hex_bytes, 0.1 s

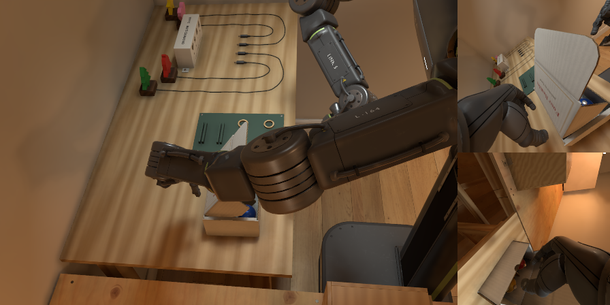R 84 814 602, -59 74 31, -36 10 -93, 16, tips 13 19 104, 13 59 105, 5 36 62, -8 34 55, -18 33 50. L -147 802 549, 7 99 -12, -6 -12 -99, 25, tips 12 -13 104, 13 -65 105, 5 -37 62, -8 -34 56, -18 -33 50. Base. Camera 983, -8 78 62, 100 10 0

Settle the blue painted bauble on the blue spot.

8027FB7FC800800800CA68008008008008008008008008008008008008008008008397BB7FF7AF818813AF7800800800800800800800800800800800800800800800800800800
